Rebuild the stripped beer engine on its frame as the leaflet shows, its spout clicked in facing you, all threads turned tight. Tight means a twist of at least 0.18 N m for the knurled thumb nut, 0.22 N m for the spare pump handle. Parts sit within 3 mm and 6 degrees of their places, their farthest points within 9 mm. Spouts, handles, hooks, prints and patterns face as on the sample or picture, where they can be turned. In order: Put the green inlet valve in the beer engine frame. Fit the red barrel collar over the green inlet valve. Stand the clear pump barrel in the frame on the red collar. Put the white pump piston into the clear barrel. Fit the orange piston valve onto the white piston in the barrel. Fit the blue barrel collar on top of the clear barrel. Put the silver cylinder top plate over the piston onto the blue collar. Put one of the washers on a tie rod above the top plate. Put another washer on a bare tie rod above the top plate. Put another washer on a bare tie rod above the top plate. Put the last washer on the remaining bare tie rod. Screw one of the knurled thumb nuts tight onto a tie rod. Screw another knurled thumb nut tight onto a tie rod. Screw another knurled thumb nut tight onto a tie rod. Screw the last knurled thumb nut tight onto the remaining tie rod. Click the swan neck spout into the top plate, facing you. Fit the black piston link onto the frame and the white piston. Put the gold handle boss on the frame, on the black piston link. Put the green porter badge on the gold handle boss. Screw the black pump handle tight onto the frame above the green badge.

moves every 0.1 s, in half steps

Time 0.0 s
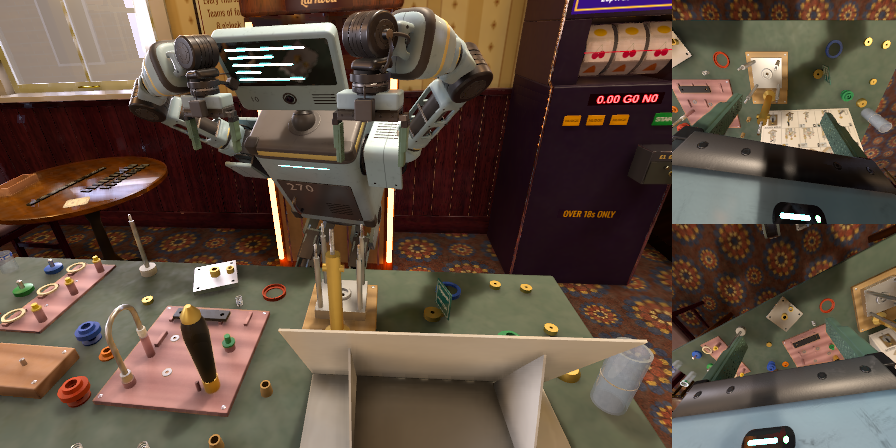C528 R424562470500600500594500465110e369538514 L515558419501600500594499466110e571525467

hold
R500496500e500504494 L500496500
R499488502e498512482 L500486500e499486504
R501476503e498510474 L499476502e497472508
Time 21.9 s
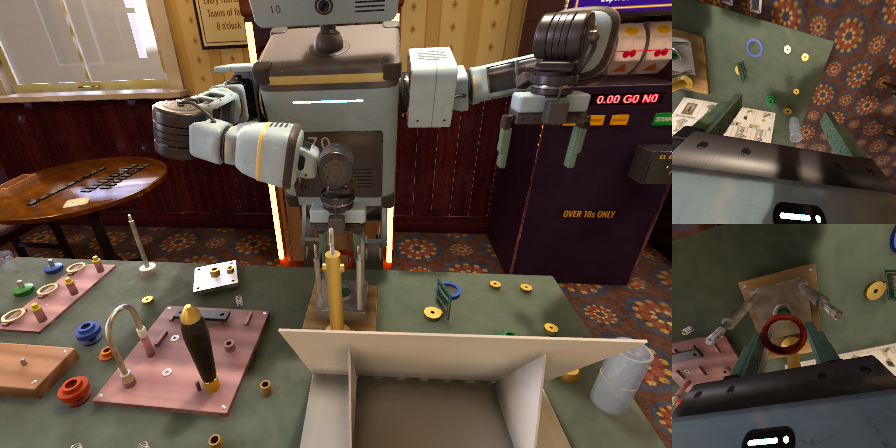C528 R498613417499600500599501488058e424540427 L593562415501600500599499489110e639524475

hold
hold
R500510500502502501500
R501524498
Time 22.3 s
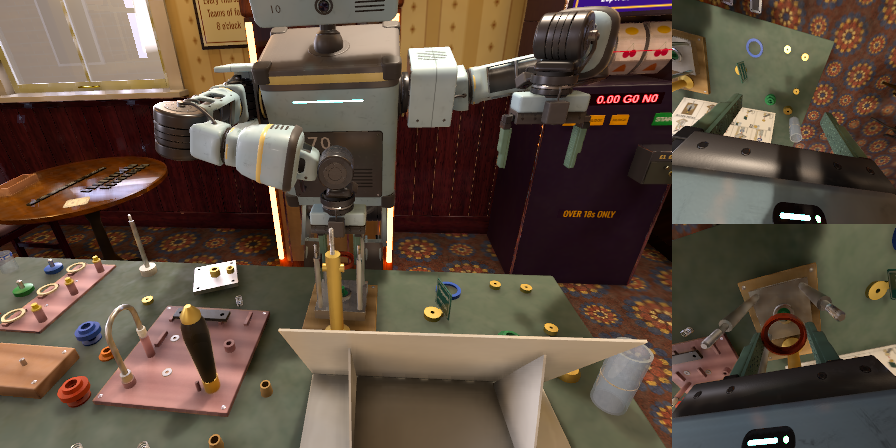C528 R497615416499600501599501488058e424540427 L593562415501600500599499489110e639524475

R501544498
R499558497
R498566499
R500566500
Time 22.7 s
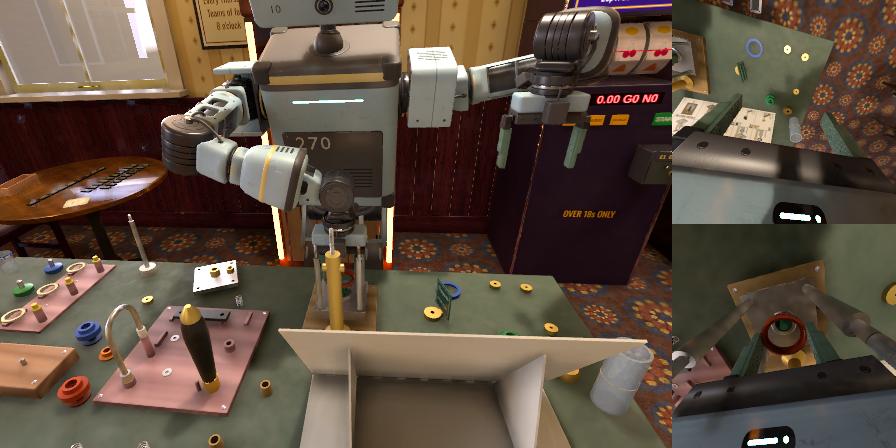C528 R497626416499600501599501488058e425548427 L593562415501600500599499489110e639524475

R499554502
R500540500
R502528501
R500520500
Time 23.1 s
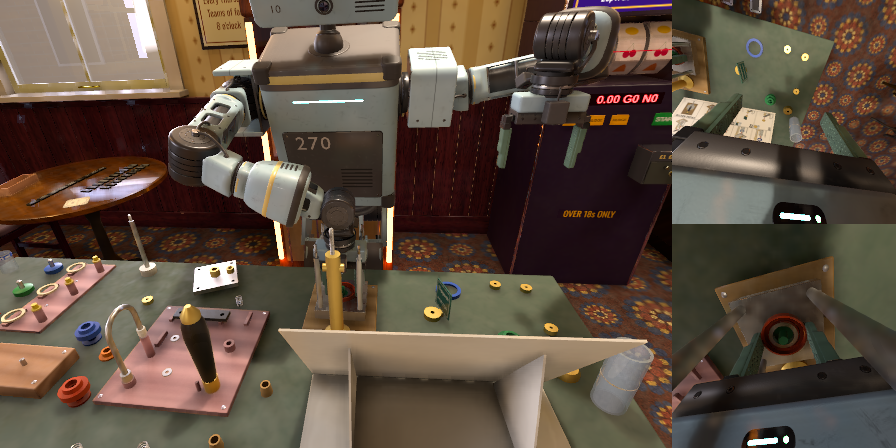C528 R497636416499600501599501488058e427553427 L593562415501600500599499489110e639524475

R500510500
hold
hold
R500504500500500500512
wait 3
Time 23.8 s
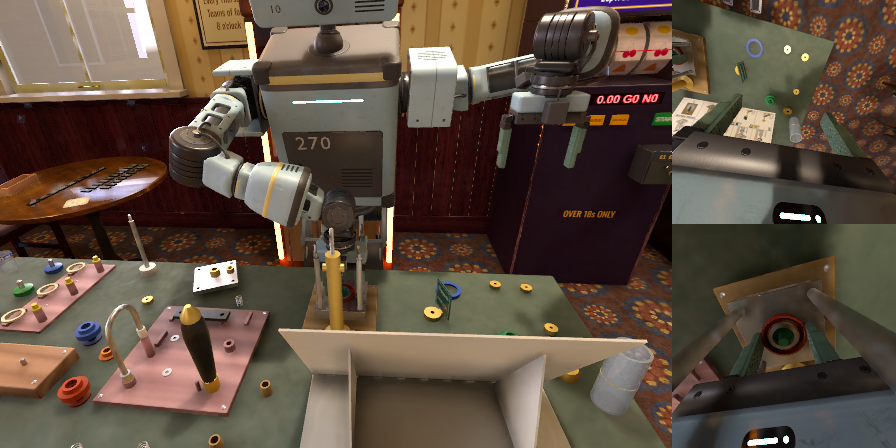C528 R497636416499600501599501488058e427554427 L593562415501600500599499489110e639524475

hold
hold
R497502501
R497492501
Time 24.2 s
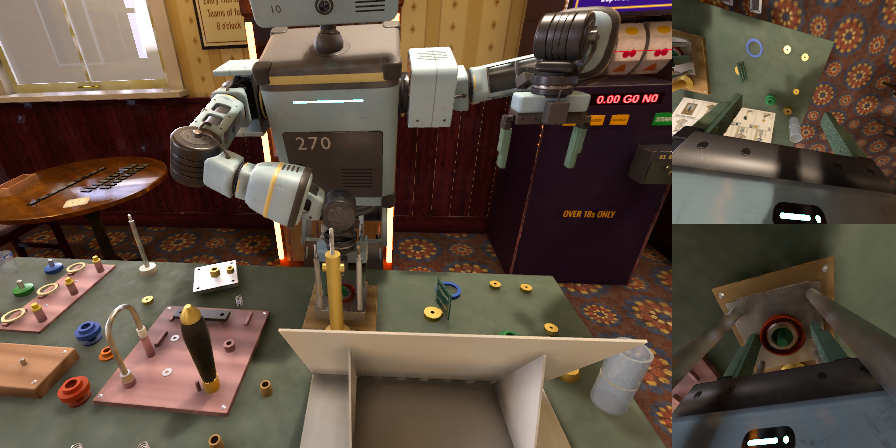C528 R498636416499600500599501488070e427554427 L593562415501600500599499489110e639524475

R497476501
R498448499
R498426499
R492416499500502500500
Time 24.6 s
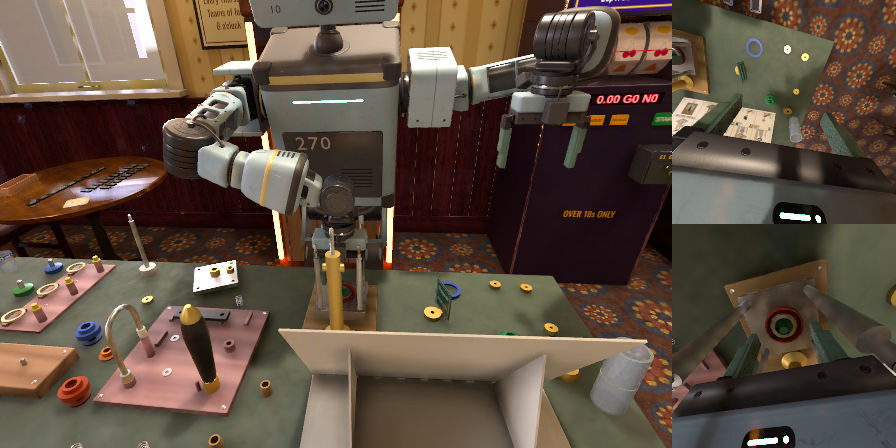C528 R497626416499600501599501488070e425548427 L593562415501600500599499489110e639524475

R482418502
R459436509500506500500
R432456513500510500500e432462513
R408470517500512500500
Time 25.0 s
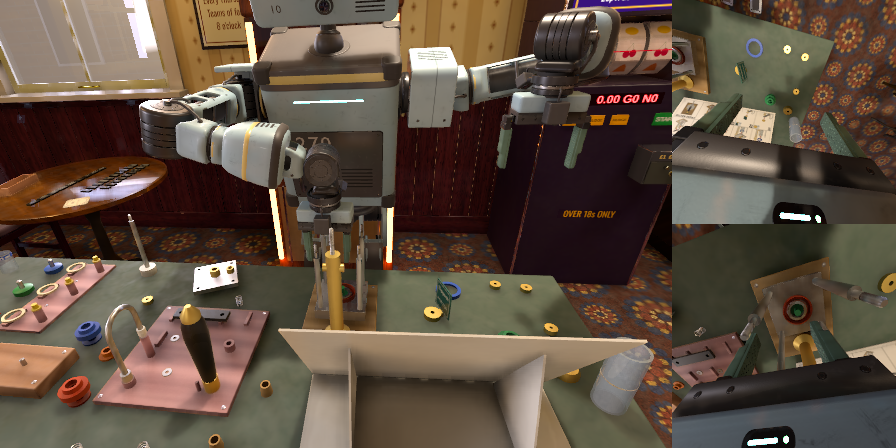C528 R488612418499600500599501483070e415538428 L593562415500600501599500489110e639524475

R389476521502514501500
R382478525502516501500
R380480524500518500500
R380480524499518502500e391480571
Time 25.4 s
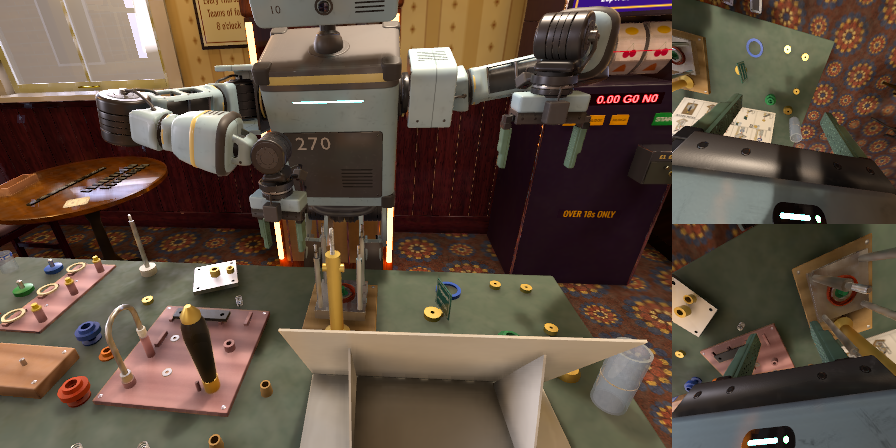C528 R463606423500600501596500471070e390535439 L593562415500600500599500489110e639524475

R380478524501516503500e398480581
R380478524502516501500e403486593
R378480524502516501500
R379482526501516503500
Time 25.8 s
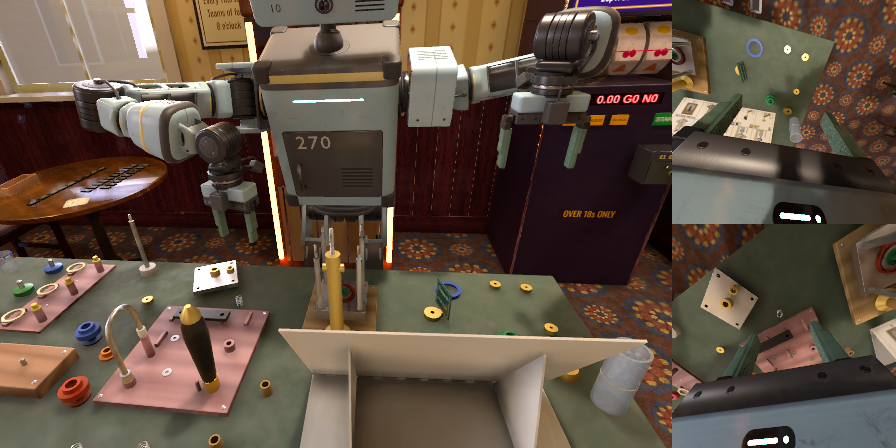C528 R437602429500600501591500459070e368532459 L593562415500600501599500489110e639524475

R380478524499516502500
R380478524499518502500
R380478524501518503500
R380478524501516503500
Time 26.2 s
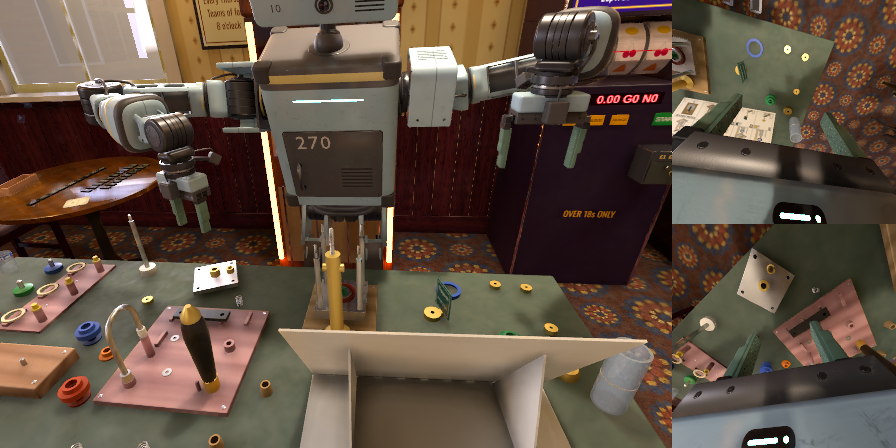C528 R411597435500600501585500448070e354534486 L593562415500600500599500489110e639524475

R382478523502516501500
R398480520502514501500
R418486518499512502500
R443490512499508502500
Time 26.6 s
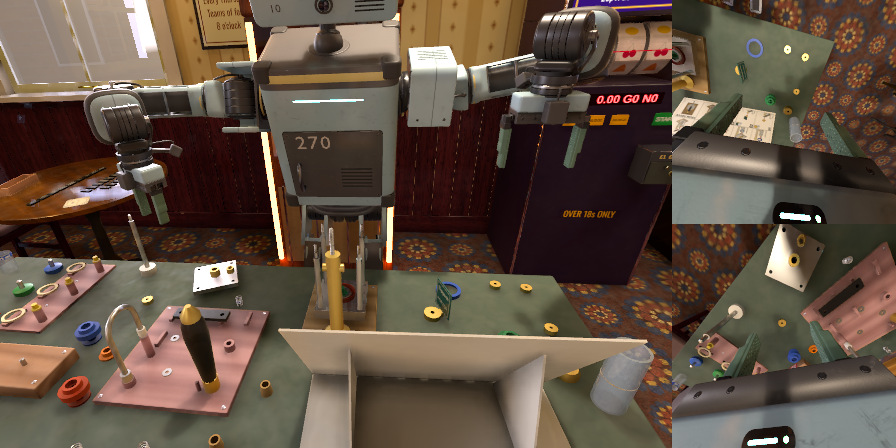C528 R389593439501600501580500439070e351538506 L593562415500600500599500489110e639523475

R466494507501506503500
R485498501
R496500499500500500500
hold
